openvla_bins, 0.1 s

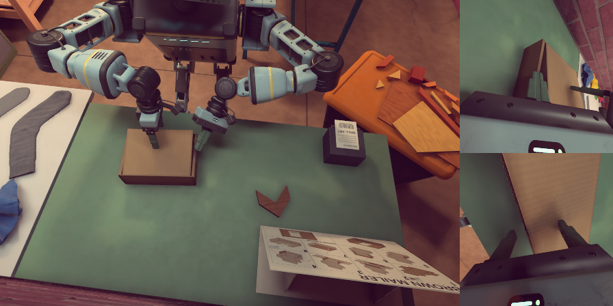R -238 -62 922, -2 61 79, 0 79 -61, 85. L -103 -21 919, -44 87 20, -79 -28 -54, 0. Base. Camera 899, 2 -46 -89

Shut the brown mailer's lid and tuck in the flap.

128 129 131 137 128 128 201 128 128 128 128 128 128 0 128 128 128
